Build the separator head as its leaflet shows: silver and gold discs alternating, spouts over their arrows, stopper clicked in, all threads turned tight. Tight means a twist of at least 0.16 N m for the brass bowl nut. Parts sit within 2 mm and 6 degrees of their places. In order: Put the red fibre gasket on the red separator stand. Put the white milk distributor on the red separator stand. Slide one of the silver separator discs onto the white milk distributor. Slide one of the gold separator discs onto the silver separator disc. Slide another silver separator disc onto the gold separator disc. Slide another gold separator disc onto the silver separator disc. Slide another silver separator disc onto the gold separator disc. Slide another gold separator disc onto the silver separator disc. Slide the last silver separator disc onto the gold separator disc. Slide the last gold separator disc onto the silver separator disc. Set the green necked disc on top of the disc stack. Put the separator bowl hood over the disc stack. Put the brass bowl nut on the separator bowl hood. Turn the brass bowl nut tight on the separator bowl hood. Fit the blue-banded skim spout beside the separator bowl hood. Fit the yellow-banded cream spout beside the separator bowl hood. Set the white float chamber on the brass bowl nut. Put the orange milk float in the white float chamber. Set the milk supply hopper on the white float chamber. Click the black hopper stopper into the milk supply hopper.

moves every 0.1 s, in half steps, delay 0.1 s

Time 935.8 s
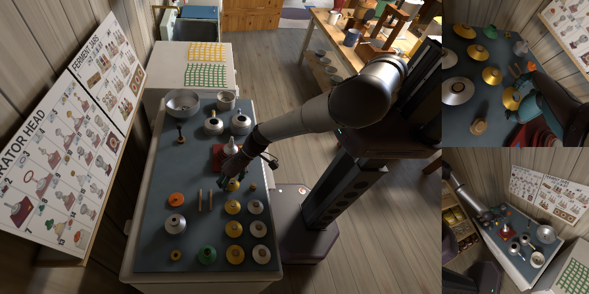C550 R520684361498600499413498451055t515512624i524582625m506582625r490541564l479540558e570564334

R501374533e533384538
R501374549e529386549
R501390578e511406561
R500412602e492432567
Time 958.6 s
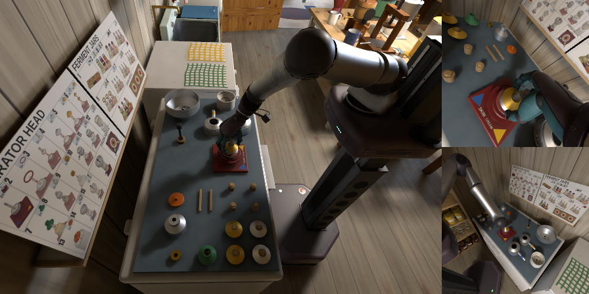C550 R519674398504600493413500451054t515511625i524581626m506581625r490540564l479539558e551557363

Rt500501500
R500496502t500499500i500499500m500499500
R500494502t500498500i500502500m500502500
R502492502t500496500i500505500m500505500
R502480502t500495500i500507500m500506500
R502464502t500496500r500500501l500500501
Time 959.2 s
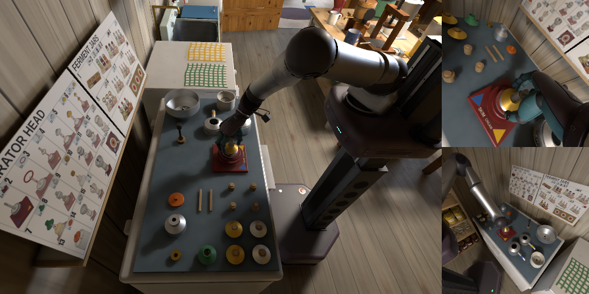C550 R519673398504600493413500451060t515509625i524584626m506584625r490540564l479539558e551556363

R502436502
R502416500m500501500r500500501e539434489
R506410490
R511418475
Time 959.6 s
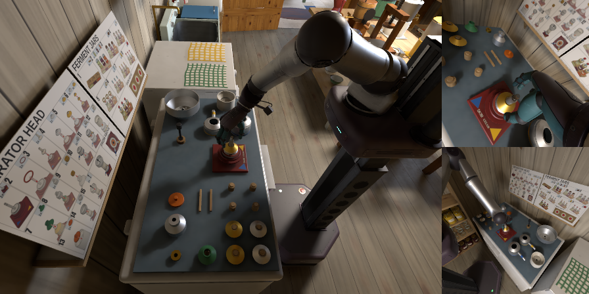C550 R519663398504600493413500451067t515506625i524588626m506587625r490540565l478539559e555549363

R519442447500500500500
R527466418502500502500e570454448
R535486392e579464433
R540496376502500502500e586470428
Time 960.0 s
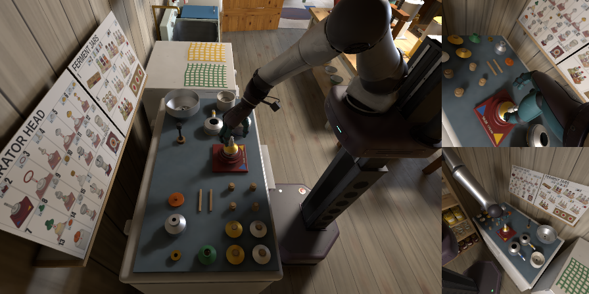C550 R522654388504600493413500451067t515506625i524588626m506587625r490540565l478539559e565538357

R543502370503500503500e591476429
R542506368503500503500e594480432
R544510367503500503500e594488434
R544516367503500503500e592496437
